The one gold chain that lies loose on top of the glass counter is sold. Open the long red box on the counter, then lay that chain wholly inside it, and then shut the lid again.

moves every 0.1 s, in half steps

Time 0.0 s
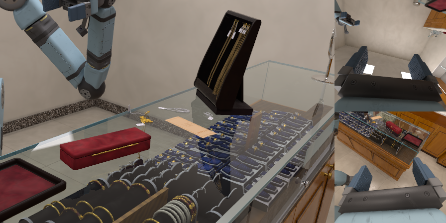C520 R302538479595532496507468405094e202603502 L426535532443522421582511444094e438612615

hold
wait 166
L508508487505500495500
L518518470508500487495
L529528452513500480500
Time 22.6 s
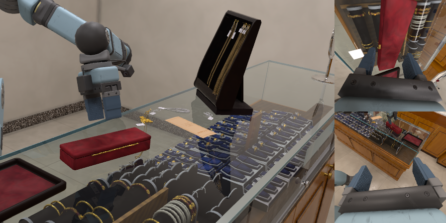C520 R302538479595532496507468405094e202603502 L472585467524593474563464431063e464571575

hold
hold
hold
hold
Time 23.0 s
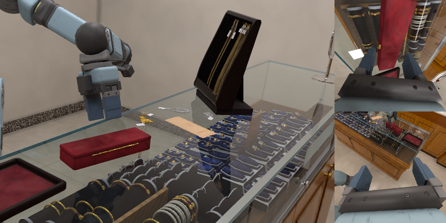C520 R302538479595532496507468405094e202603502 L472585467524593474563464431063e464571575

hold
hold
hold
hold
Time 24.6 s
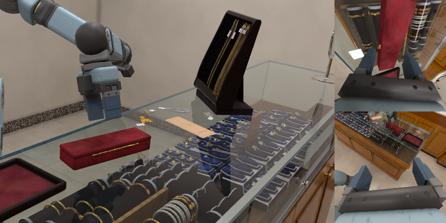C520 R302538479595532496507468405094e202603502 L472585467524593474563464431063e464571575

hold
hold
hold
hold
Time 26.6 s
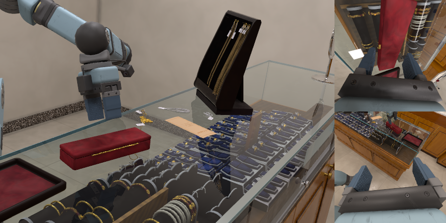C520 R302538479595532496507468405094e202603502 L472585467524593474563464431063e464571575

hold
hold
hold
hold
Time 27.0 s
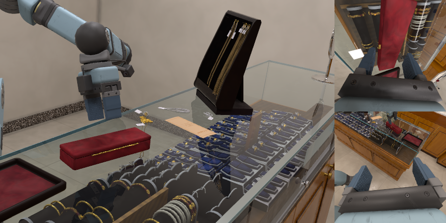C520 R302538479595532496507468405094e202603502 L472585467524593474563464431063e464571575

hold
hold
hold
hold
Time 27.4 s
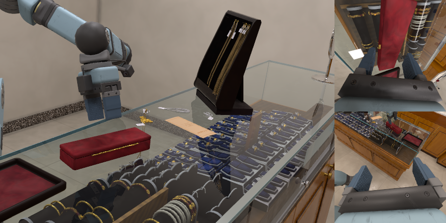C520 R302538479595532496507468405094e202603502 L472585467524593474563464431063e464571575

hold
hold
hold
hold
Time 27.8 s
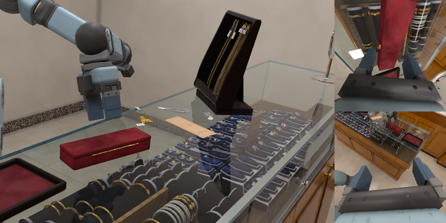C520 R302538479595532496507468405094e202603502 L472585467524593474563464431063e464571575

hold
hold
hold
hold
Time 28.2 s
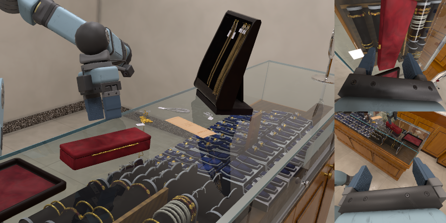C520 R302538479595532496507468405094e202603502 L472585467524593474563464431063e464571575

hold
hold
hold
hold
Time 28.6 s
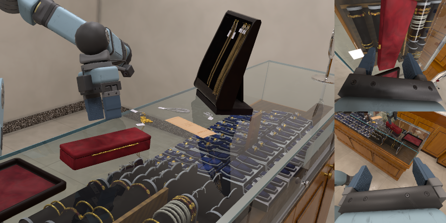C520 R302538479595532496507468405094e202603502 L472585467524593474563464431063e464571575

hold
hold
hold
hold
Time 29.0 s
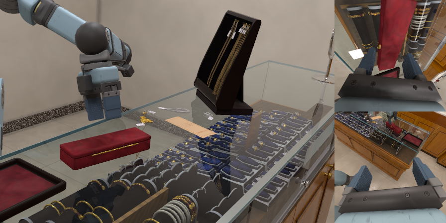C520 R302538479595532496507468405094e202603502 L472585467524593474563464431063e464571575

hold
hold
hold
hold
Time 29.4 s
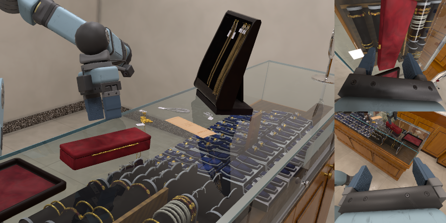C520 R302538479595532496507468405094e202603502 L472585467524593474563464431063e464571575

hold
hold
hold
hold
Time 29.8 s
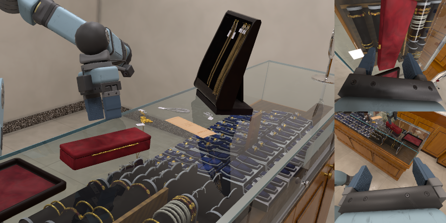C520 R302538479595532496507468405094e202603502 L472585467524593474563464431063e464571575

hold
hold
hold
hold
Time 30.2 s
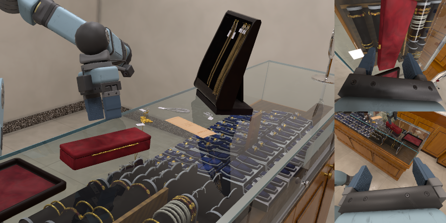C520 R302538479595532496507468405094e202603502 L472585467524593474563464431063e464571575

hold
hold
hold
hold
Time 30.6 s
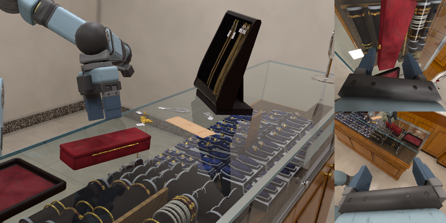C520 R302538479595532496507468405094e202603502 L472585467524593474563464431063e464571575

hold
hold
hold
hold
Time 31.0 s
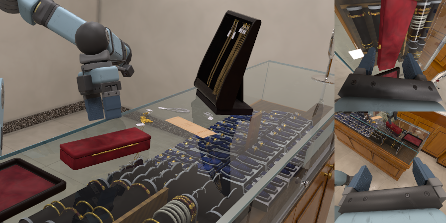C520 R302538479595532496507468405094e202603502 L472585467524593474563464431063e464571575

hold
hold
hold
hold
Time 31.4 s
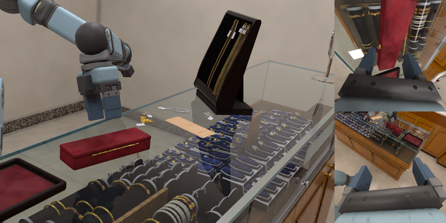C520 R302538479595532496507468405094e202603502 L472585467524593474563464431063e464571575

hold
hold
hold
hold
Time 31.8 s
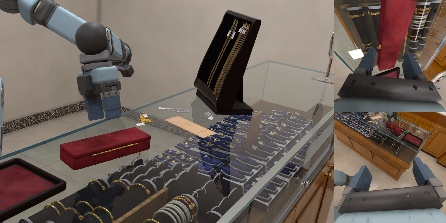C520 R302538479595532496507468405094e202603502 L472585467524593474563464431063e464571575

hold
hold
hold
hold
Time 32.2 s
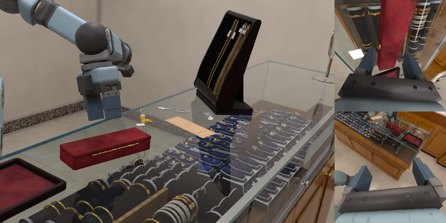C520 R302538479595532496507468405094e202603502 L472585467524593474563464431063e464571575

hold
hold
hold
hold
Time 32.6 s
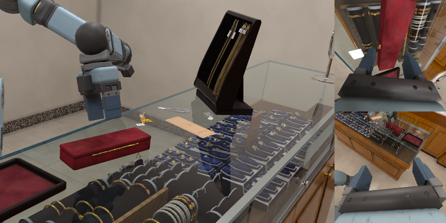C520 R302538479595532496507468405094e202603502 L472585467524593474563464431063e464571575

hold
hold
hold
hold
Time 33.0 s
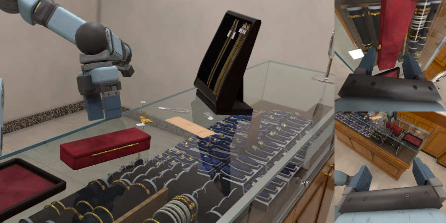C520 R302538479595532496507468405094e202603502 L472585467524593474563464431063e464571575

hold
hold
hold
hold
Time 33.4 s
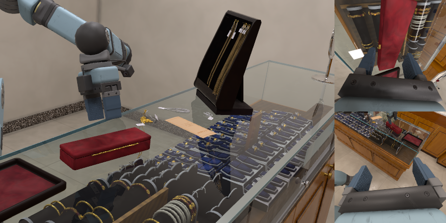C520 R302538479595532496507468405094e202603502 L472585467524593474563464431063e464571575

hold
hold
hold
hold
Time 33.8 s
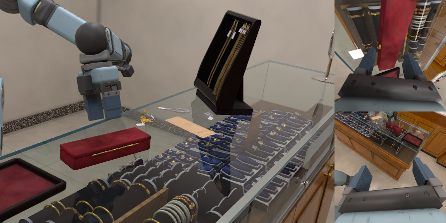C520 R302538479595532496507468405094e202603502 L472585467524593474563464431063e464571575

hold
hold
hold
hold
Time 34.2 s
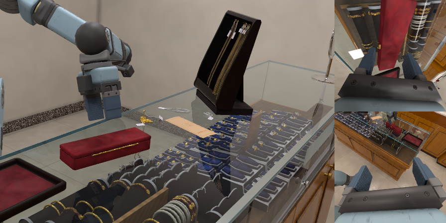C520 R302538479595532496507468405094e202603502 L472585467524593474563464431063e464571575

hold
hold
hold
hold
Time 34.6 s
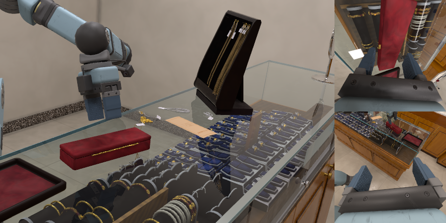C520 R302538479595532496507468405094e202603502 L472585467524593474563464431063e464571575

hold
hold
hold
hold
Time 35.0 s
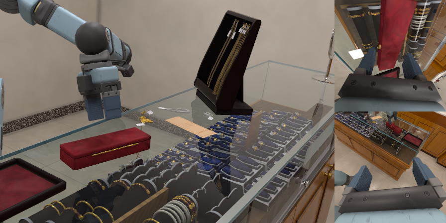C520 R302538479595532496507468405094e202603502 L472585467524593474563464431063e464571575

hold
hold
hold
hold
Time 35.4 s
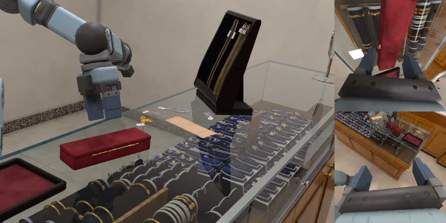C520 R302538479595532496507468405094e202603502 L472585467524593474563464431063e464571575

hold
hold
hold
hold
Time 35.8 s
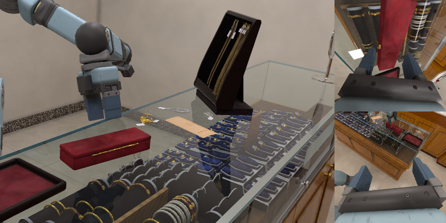C520 R302538479595532496507468405094e202603502 L472585467524593474563464431063e464571575

hold
hold
hold
hold
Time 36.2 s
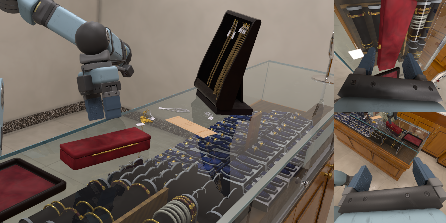C520 R302538479595532496507468405094e202603502 L472585467524593474563464431063e464571575

hold
hold
hold
hold
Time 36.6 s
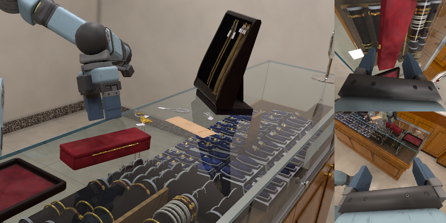C520 R302538479595532496507468405094e202603502 L472585467524593474563464431063e464571575

hold
hold
hold
hold
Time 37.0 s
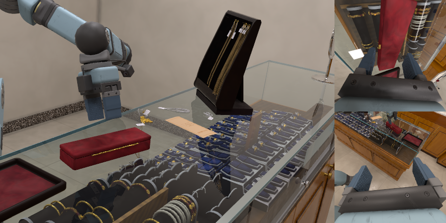C520 R302538479595532496507468405094e202603502 L472585467524593474563464431063e464571575

hold
hold
hold
hold
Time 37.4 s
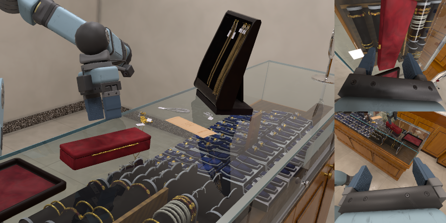C520 R302538479595532496507468405094e202603502 L472585467524593474563464431063e464571575

hold
hold
hold
hold
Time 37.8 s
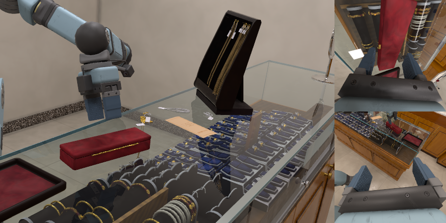C520 R302538479595532496507468405094e202603502 L472585467524593474563464431063e464571575

hold
L501518496
L501538492
L503546490
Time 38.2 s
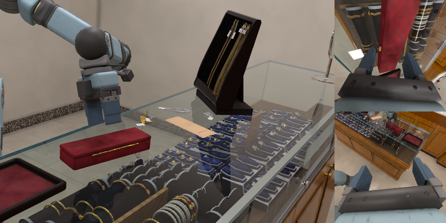C520 R302538479595532496507468405094e202603502 L472589466524593474563464431063e463572575

L503544490
L501536492
L503530494
L503524496
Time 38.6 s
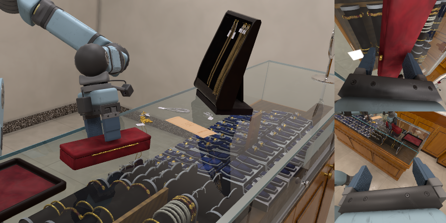C520 R302538479595532496507468405094e202603502 L473598464524593474563464431063e462575574

L503522496500500500479
L505520495
L505520495
hold
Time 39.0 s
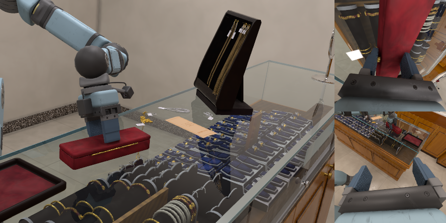C520 R301538479595532496507468405094e202603502 L473598463525593472562462432052e462575574

L505520497505500505500
L502518498511500510500
L500518500516500514500
L498516502520500517500
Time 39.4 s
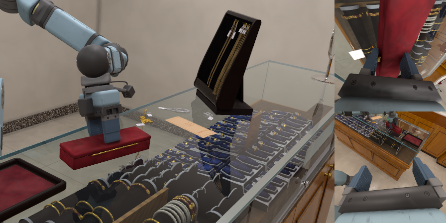C520 R301538479595532496507468405094e202603502 L473597463522594476564467430051e461574572

L495514503518500517500
L495502503505500505500e497504495
L495486505491500491500e505504519
L499482504480500483500
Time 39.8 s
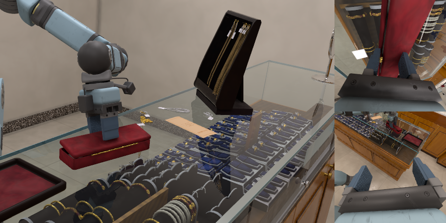C520 R302538479595532496507468405094e202603502 L472596464520595478564470429044e461574572

L502478498475500478500
L503478496475500476500
L503478494475500478500
L507476493480500483500
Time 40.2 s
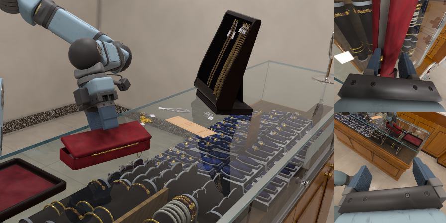C520 R302538479595532496507468405094e202603502 L473591463537583459556445438042e464574580

L512472490486500488500
L515472482495500495500
L520474477504500503500
L522480473509500507500
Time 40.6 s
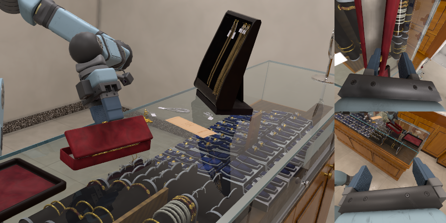C520 R302538479595532496507468405094e202603502 L476584460541580455554439441042e464572577

L524486473509500509500
L524490475507500507500
L524494475507500505500
L519498478505500505500
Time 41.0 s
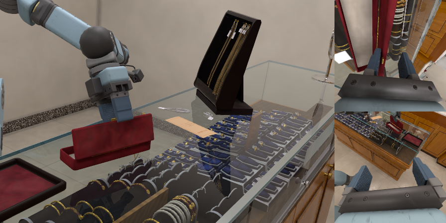C520 R302538479595532496507468405094e202603502 L482582454536585461557447437042e462571568

L515500482504500503500
L512500488
L507500493
hold
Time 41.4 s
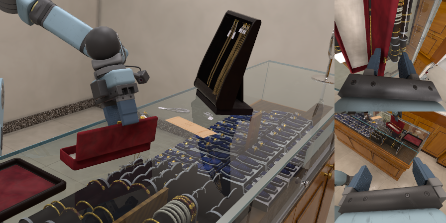C520 R302538479595532496507468405094e202603502 L484582451535586462558448437042e460570564

hold
L500500500
hold
hold
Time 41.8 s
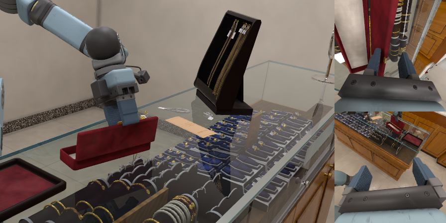C520 R302538479595532496507468405094e202603502 L485582451535586462558448437042e460570564

hold
hold
hold
hold
